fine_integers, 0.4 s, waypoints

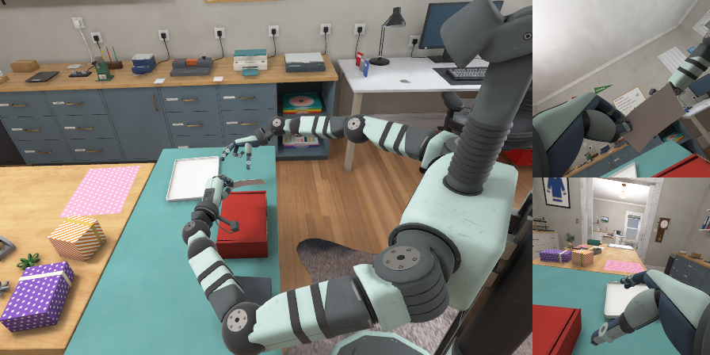R 727 -80 143, -5 72 -70, 94 27 20, 81, tips 13 -10 103, 20 89 104, 6 90 105, -8 34 56. L 605 77 200, 15 -88 -45, -39 37 -84, 0, tips 12 -36 103, 14 -45 105, 3 -42 105, -10 -39 102. Base. Camera 66 605 788, 48 -63 -60, -81 -59 -4
72675,-8003,14319,-14328,-20658,-8248,8060,1296,-1035,10320,2010,8886,10441,550,8964,10540,-819,3417,5594,60518,7687,19994,6489,-25290,15953,0,1244,-3643,10323,1424,-4466,10470,348,-4248,10508,-1023,-3906,10220,0,0,0

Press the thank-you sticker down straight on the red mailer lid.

71192,-5895,14429,-14222,-20701,-8194,8060,1290,-1038,10318,2022,8868,10454,546,8981,10538,-815,3359,5561,61011,7499,16363,4027,-27648,16705,24,1246,-5144,9722,1625,-3067,9870,379,-3676,10233,-1011,-3950,10194,3,17,0
